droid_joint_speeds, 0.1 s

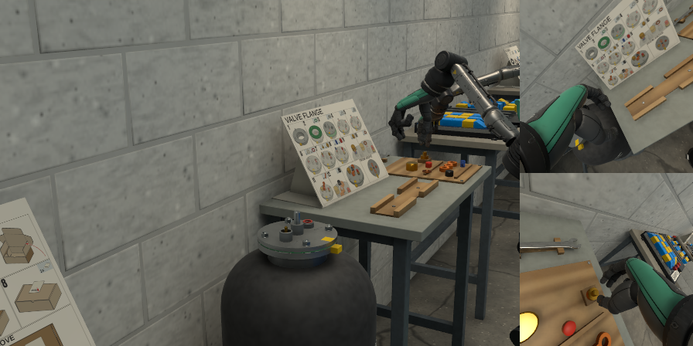R joints 109 26 -116 77 -112 71 -86, 648 -172 76, 0 0 -100, 81 -59 0, 22, tips 15 28 125, 24 65 125, 6 66 125, -10 40 66, -22 39 59. L joints 136 114 -97 137 81 -90 31, 339 399 231, 0 -1 -100, -99 -17 1, 44, tips 15 -17 125, 24 -76 125, 6 -77 125, -10 -40 66, -22 -39 60. Torso joints 252. Base. Camera -561 1790 567, 71 -66 -26, -68 -73 -3

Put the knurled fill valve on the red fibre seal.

[-0.13, -0.09, -0.06, -0.07, -0.08, -0.02, 0.07, 0.77, 0.000, 0.000, 0.000, 0.000, 0.000, 0.000, 0.000, 0.000, 0.000, 0.000, 0.000, 0.000, 0.000, 0.000, 0.000, 0.00, 0.01, 0.00, 0.00, 0.00, 0.00, -0.01, 0.54, 0.000, 0.000, 0.000, 0.000, 0.000, 0.000, 0.000, 0.000, 0.000, 0.000, 0.000, 0.000, 0.000, 0.000, 0.000, 0.000, 0.000, 0.000, 0.00]
